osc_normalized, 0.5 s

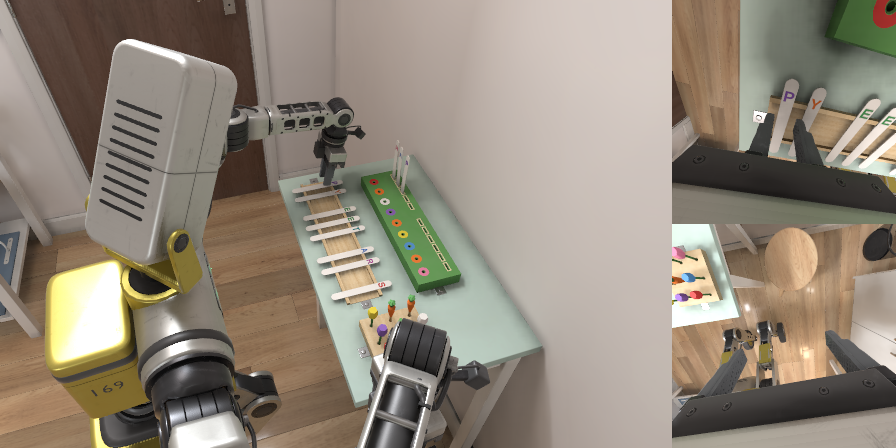R 298 -286 261, 0 0 -100, 0 -100 0, 110. L 480 488 40, -18 1 -98, -7 -100 0, 28. Base. Camera 114 -502 947, 26 64 -72, 93 -37 1

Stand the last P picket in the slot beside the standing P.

[0.000, 0.000, 0.000, 0.000, 0.000, 0.000, -1.00, -0.001, 0.003, -0.122, 0.000, 0.000, 0.000, 0.49, 0.000, 0.000, 0.000]
